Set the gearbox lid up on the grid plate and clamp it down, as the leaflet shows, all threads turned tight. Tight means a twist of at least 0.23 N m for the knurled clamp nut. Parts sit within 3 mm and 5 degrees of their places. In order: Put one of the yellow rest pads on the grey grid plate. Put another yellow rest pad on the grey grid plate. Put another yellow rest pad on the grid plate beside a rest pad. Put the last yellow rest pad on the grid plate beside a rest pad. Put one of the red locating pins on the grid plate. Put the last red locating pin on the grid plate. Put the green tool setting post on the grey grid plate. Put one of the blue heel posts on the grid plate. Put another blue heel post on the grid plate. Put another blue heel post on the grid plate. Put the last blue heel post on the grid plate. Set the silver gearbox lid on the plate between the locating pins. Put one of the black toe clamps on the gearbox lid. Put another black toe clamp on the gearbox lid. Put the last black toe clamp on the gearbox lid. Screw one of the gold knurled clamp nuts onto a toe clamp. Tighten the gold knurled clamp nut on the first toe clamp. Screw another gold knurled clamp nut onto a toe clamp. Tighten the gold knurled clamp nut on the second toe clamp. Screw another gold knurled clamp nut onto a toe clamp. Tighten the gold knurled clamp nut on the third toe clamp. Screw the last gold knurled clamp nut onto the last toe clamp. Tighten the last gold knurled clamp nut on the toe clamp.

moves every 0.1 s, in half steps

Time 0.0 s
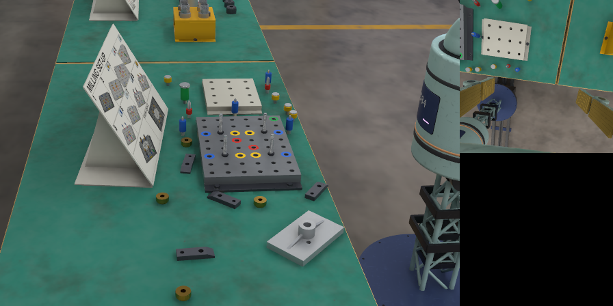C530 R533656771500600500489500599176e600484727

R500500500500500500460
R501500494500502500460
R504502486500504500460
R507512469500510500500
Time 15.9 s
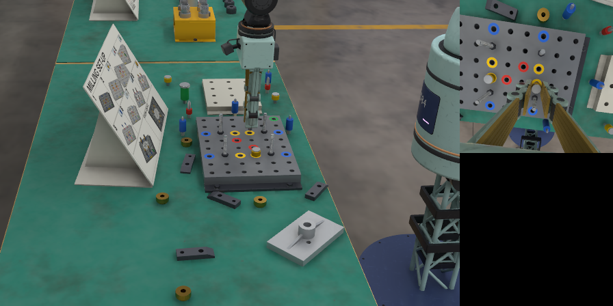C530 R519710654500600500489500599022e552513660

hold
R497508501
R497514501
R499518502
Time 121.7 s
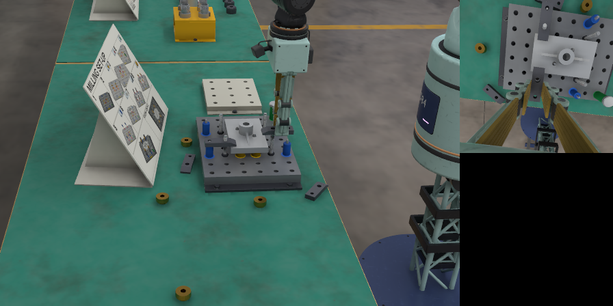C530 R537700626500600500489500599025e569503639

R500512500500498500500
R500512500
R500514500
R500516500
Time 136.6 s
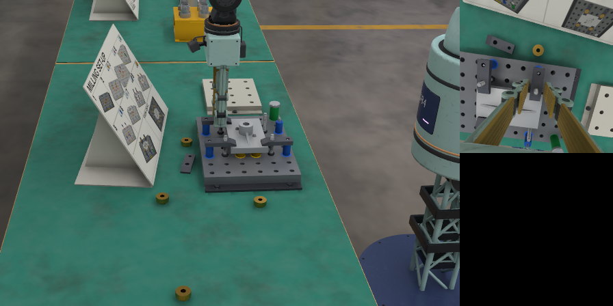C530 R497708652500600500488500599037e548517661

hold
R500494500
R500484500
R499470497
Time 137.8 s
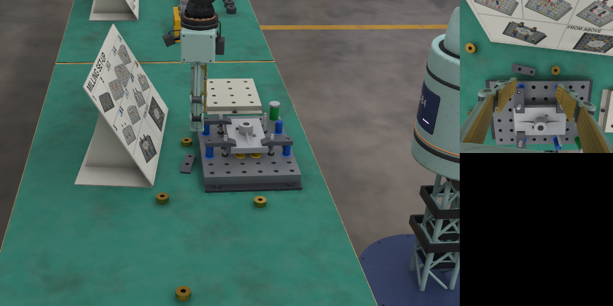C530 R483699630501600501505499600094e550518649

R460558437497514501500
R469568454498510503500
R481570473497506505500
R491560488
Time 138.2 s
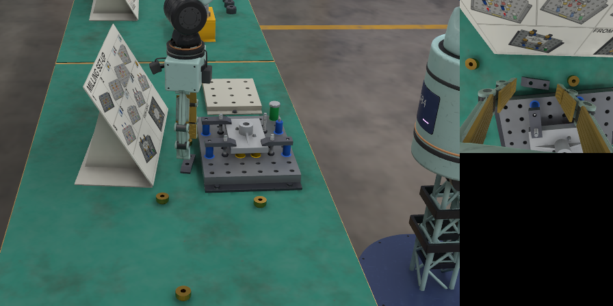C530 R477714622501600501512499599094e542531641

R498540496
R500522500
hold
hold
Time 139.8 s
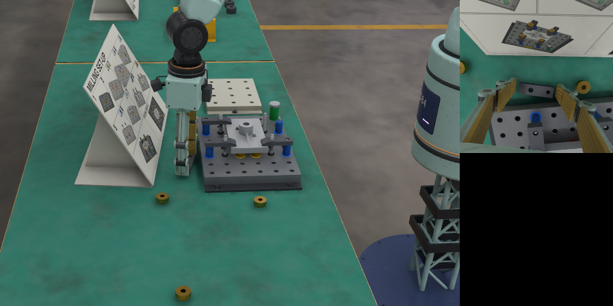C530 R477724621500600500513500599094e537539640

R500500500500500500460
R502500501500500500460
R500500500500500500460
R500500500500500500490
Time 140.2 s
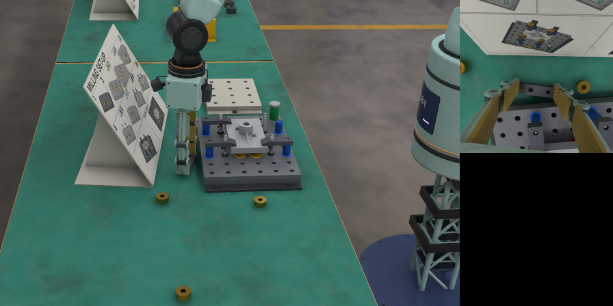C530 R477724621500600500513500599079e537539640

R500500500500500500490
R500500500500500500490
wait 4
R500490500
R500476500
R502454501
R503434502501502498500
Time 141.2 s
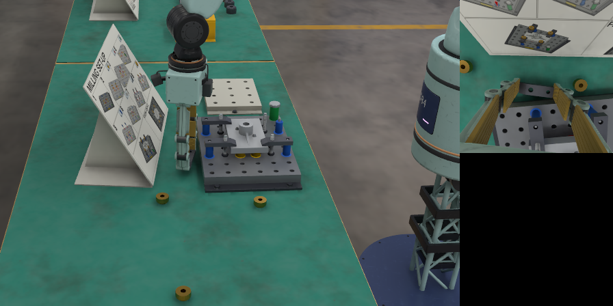C530 R477719621499600500513500599079e539535641

R514418508501508498500
R523416516501516498500
R536424526499524497500
R546438532499532497500
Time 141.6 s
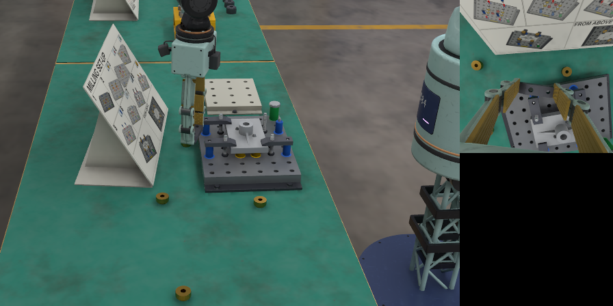C530 R482701625499600500524501597079e549521645

R554452534499538497500
R559464537502540497500
R557476541502540497500
R559484542500540496500
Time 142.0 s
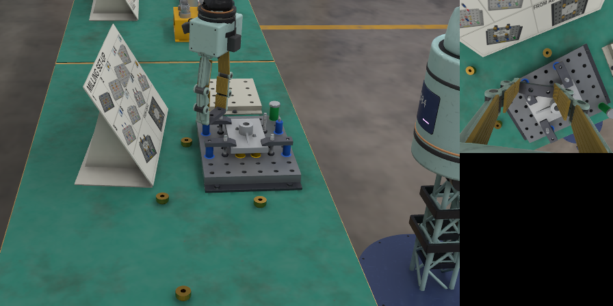C530 R494693633498600499552502585079e558509650

R562490541500542496500
R560494540502544497500
R560500540502542497500
R562504541500542496500
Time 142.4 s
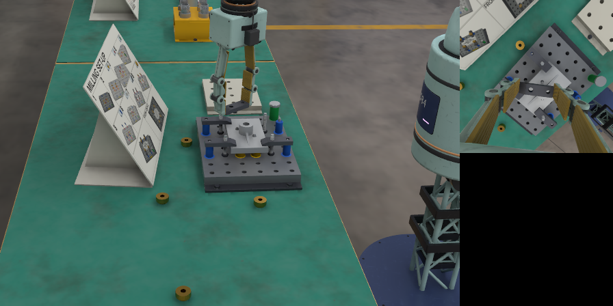C530 R506692640498600499575502567079e563503655

R560508540500542496500
R560510540502542497500
R560514540502542497500
R558518539501542498500
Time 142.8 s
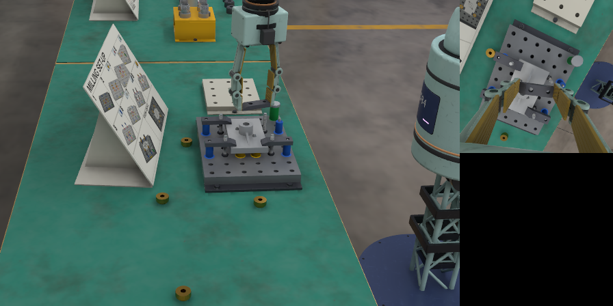C530 R522694651499600499594501535079e565500660

R551520532501536498500
R542520527502530497500
R527518518502520497500
R513516510501510498500
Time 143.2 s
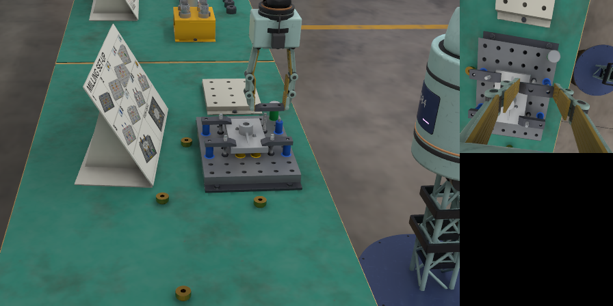C530 R530699657499600500599501512079e564501663

R508508502
hold
hold
hold
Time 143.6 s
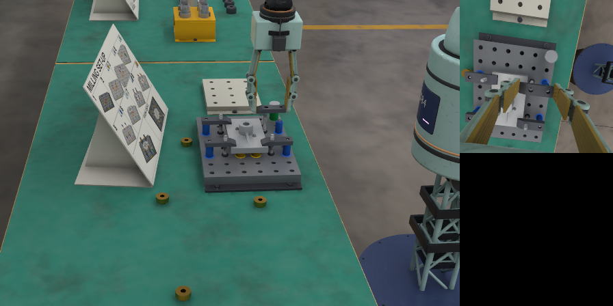C530 R531700657500600500599500511079e563502662

R497504501
R497510501
R497512501
R500512500
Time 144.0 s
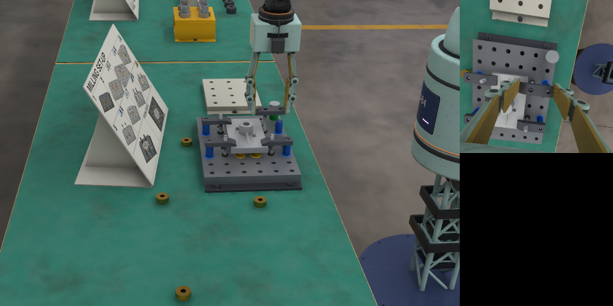C530 R531702657500600500599500511079e561503662

R500514500
R500518500
R500516500
R500514500
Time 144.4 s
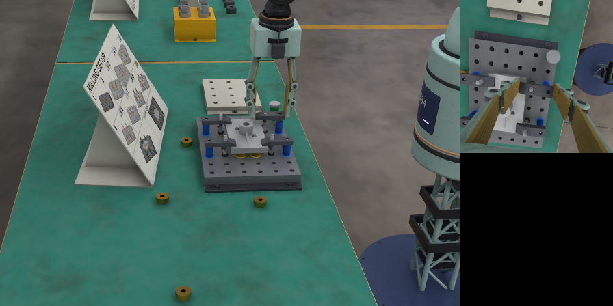C530 R531705657500600500599500511079e559506662

R500512500
R500510500
R500508500
R500504500
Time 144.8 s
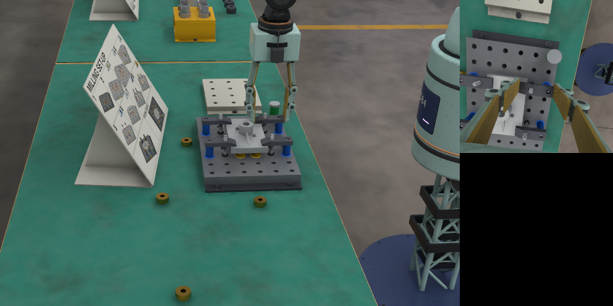C530 R531708657500600500599500511079e556508661

R500502500
hold
hold
R500502500500500500511
hold
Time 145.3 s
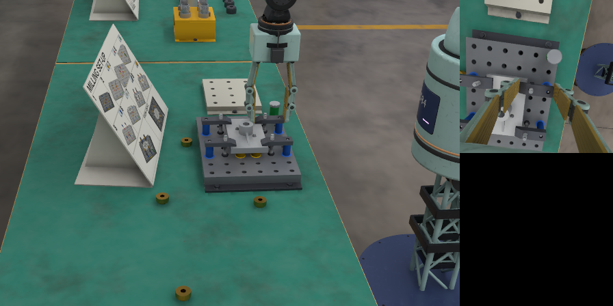C530 R531708657500600500599500511079e556508661

hold
hold
hold
hold
R500494500
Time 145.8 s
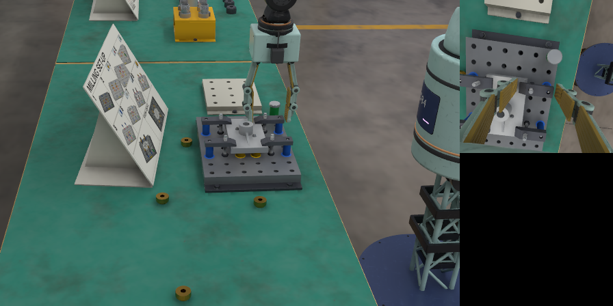C530 R531708657500600500599500511090e556508661

R500484500
R499472497500498500500
R497464489500494500500
R492464474500486500500
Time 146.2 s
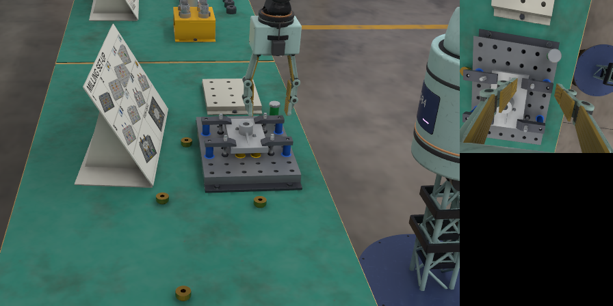C530 R531701655499600500599501514090e561504661

R487468455500476500500
R481478438501468498460
R478484427500462500460
R477490424498458499460
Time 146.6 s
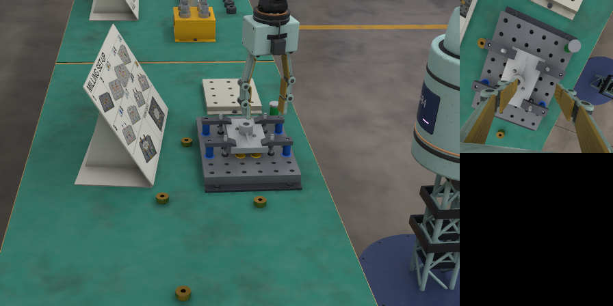C530 R526697641500600501592500540084e566501653

R477496424498460499460
R474500422497460501470
R477500421497460501500
R478500422497460501500
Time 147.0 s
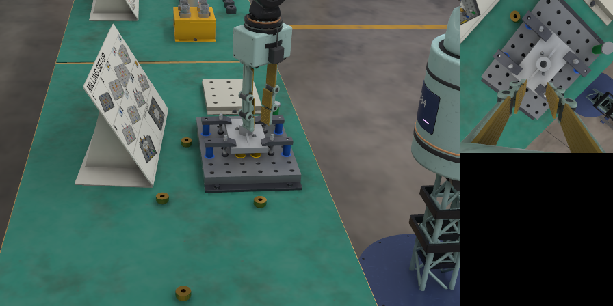C530 R521696624500600501575499566047e566504642

R477504421497462501500
R477506421497462501500
R477506421497462501500
R477506421497462501500
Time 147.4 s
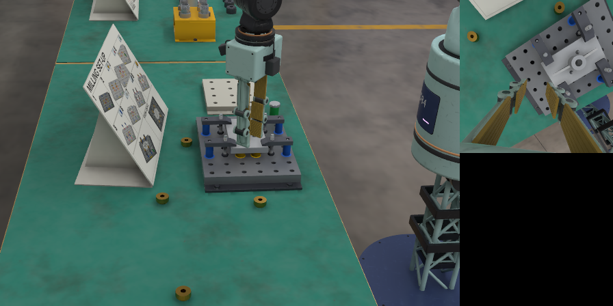C530 R516697607501600502552498585047e566508631

R477506421496462500500
R476508419495462501500
R475510420496462502500
R477510421496462502500
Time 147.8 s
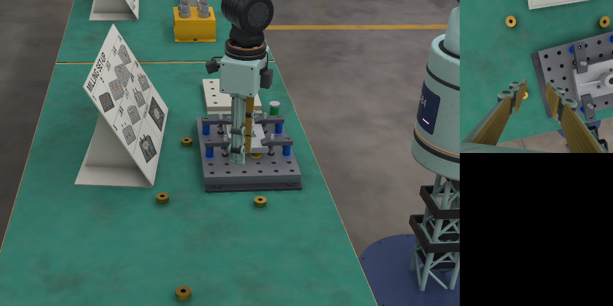C530 R510699589501600501524499597047e565514621

R477510421497462501500
R475510420497464501500
R476510419496464502500
R475512420496464502500
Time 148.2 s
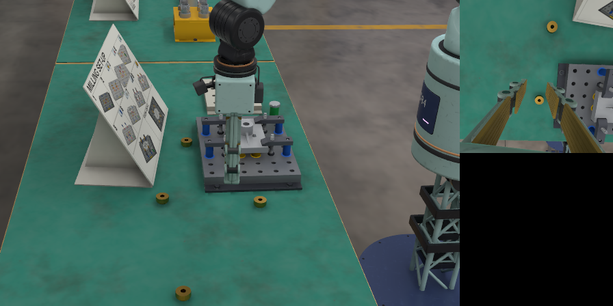C530 R505701571501600501496499600047e564521611

R476512419496464502500
R476514419497464501500
R478514420497464501500
R475514420496464502500
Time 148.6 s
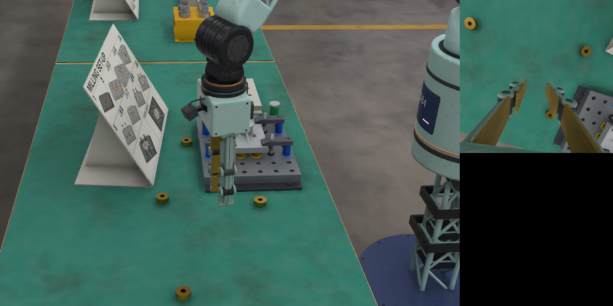C530 R499704553501600501468499595047e562531601

R475514420496464502500
R474514418496464502500
R474516418496466502500
R476516419496466502500
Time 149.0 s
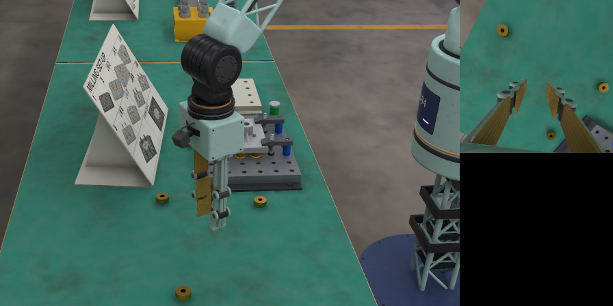C530 R494707535501600501443500582047e561542591

R476516419496466502500
R476518419496466502500
R476518419496466502500
R474518418496466502500
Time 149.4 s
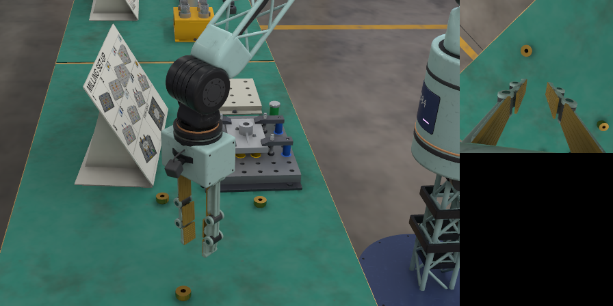C530 R489710519501600501425500567047e559556582

R474520418496466502500
R476520423496468502500
R479520432495472504500
R484518449495480504500
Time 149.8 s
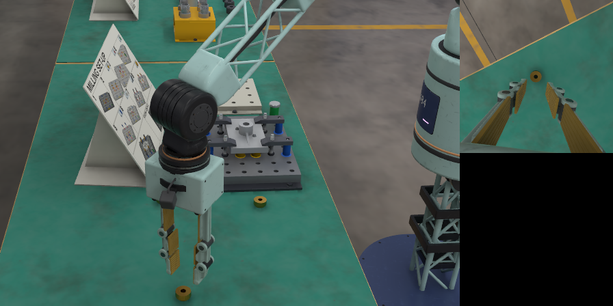C530 R484714501501600501410500544047e558574574

R489514468496488502500
R493510484496494502500
R497504494
hold
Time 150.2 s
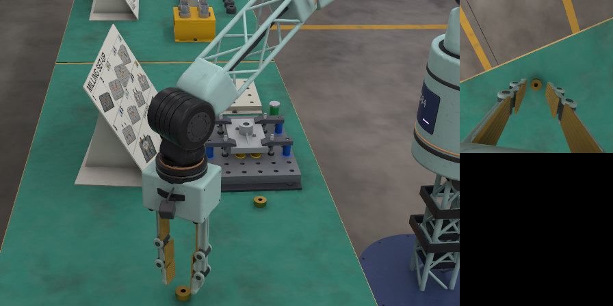C530 R483716498500600500409500540047e558580571

hold
hold
R500504500
R500514500
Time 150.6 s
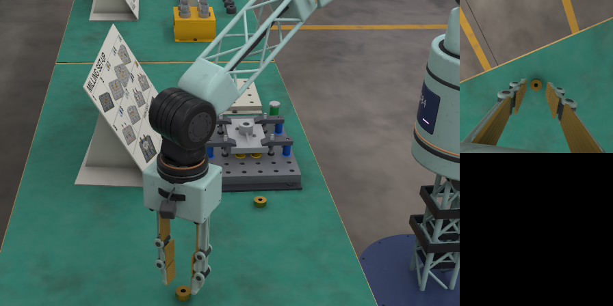C530 R483717498500600500409500541047e558579572

R500526500
R500534500
R502530501
R500520500
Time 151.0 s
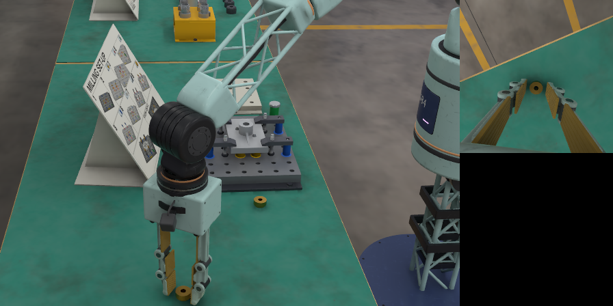C530 R483723498500600500409500541047e557583571

R500506500
hold
hold
R500500500500498500460
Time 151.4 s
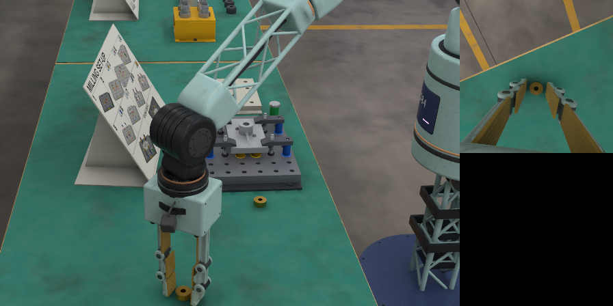C530 R483723498500600500409500541047e557583571

R500500500500498500460
R500500500500500500460
R500500500500500500461
hold
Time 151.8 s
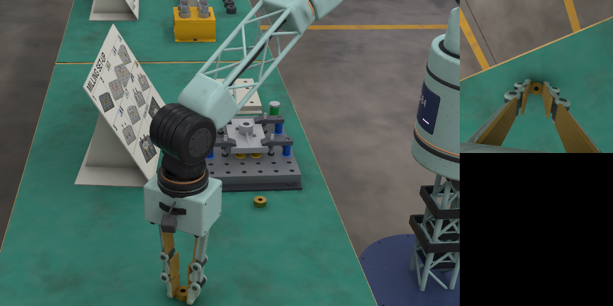C530 R483723498500600500408500540029e557583571

hold
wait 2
R501490503
R502478508500496500500
R507464523500488500500
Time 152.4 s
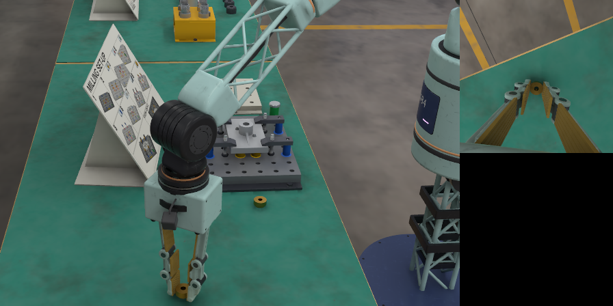C530 R483721499500600500408500539029e558580571

R516460540500480500500
R522458557501472498500
R527460569501466498500
R528468574502462497500
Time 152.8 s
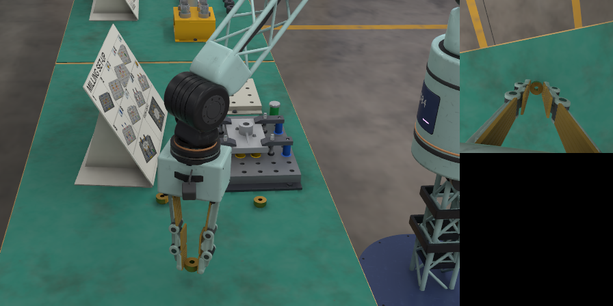C530 R487713510498600498402499519029e560561578

R527470576505462496500
R527476576505462496500
R529478577504462498500
R529480577504462498500
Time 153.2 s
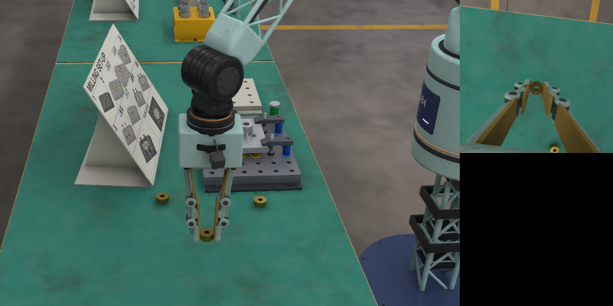C530 R494707527499600498401498489029e562545587

R528482579504462498500
R528486579505462496500
R529484577504462498500
R529486577504462498500
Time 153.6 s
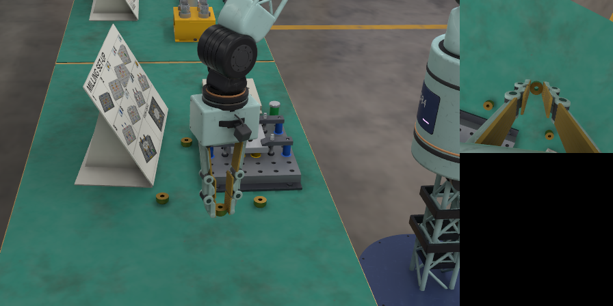C530 R500704544499600498408498460029e564533596

R528486579504462498500
R528488579504462498500
R530490580504462498500
R531490578504462498500
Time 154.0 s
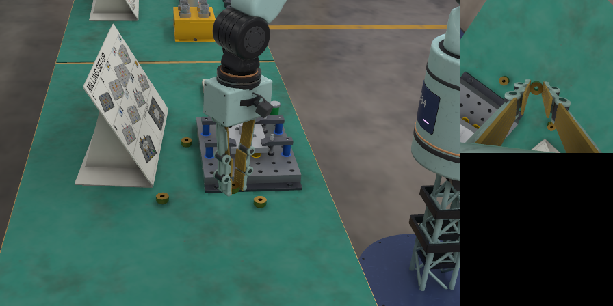C530 R507701562499600498424498435029e566523606

R529490577504462498500
R528490579504462498500
R528492579504464498500
R529492582503464499500
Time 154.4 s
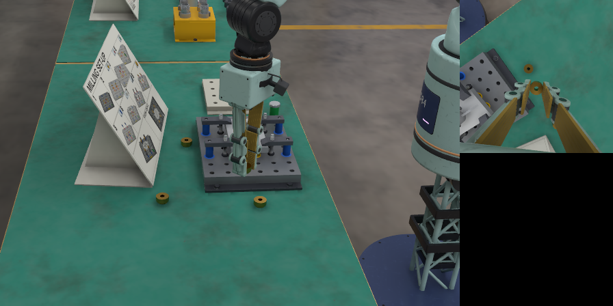C530 R513699577499600499443498418029e568515615

R530494580503464499500
R531494581504464498500
R530494580504464498500
R529496582504464498500
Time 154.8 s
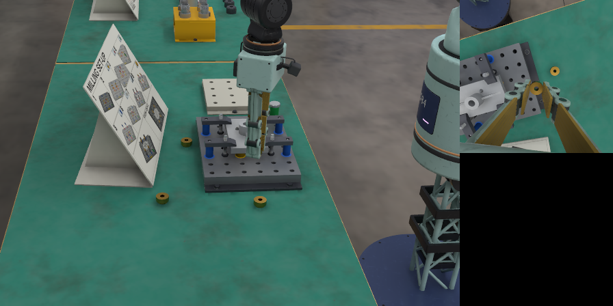C530 R521698598499600499472498404029e569509625

R531498581503464499500
R531498581503466499500
R530500580503466499500
R525502572504470498500
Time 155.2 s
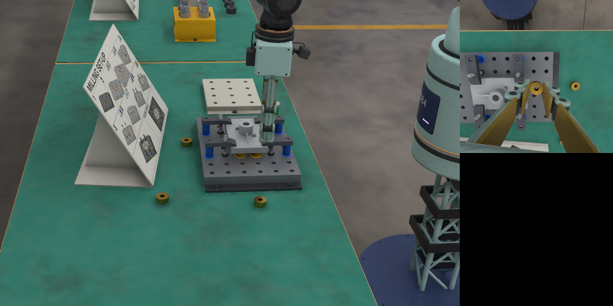C530 R527698616499600498500498400029e569504635

R522506562504476498500
R515508541504482498500
R510510522503490499500
R502506508503496499500
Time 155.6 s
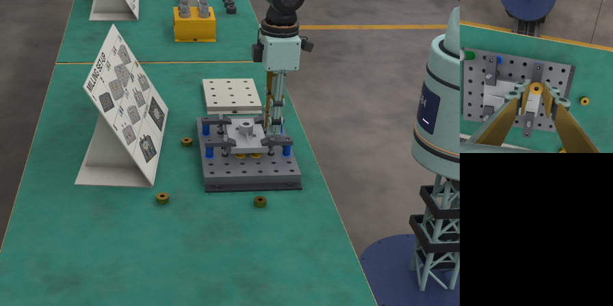C530 R531699625500600499514499401029e568503641

hold
hold
hold
R503504499
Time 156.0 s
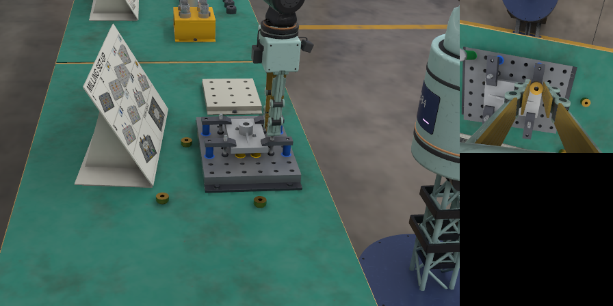C530 R531699626500600500515500401029e567503640

R503508499
R501512498
R500510500
R500508500
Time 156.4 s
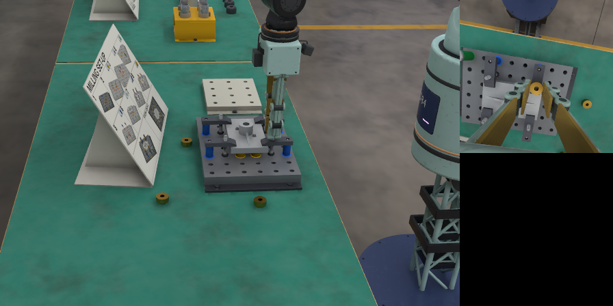C530 R531702626500600500515500401029e566505639

R500506500
R500506500
R500506500500506500500
R500504500500534500500
